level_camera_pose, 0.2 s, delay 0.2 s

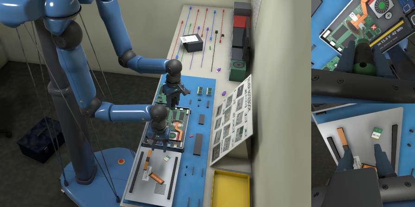R 4 1148 964, 0 100 0, 98 0 -20, 44. L 74 1087 1201, 0 100 0, -90 0 -45, 33. Base. Camera 1259, -1 67 74, 100 1 0
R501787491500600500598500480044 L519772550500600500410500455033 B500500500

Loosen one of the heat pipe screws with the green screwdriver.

L519772550500600500412500547024
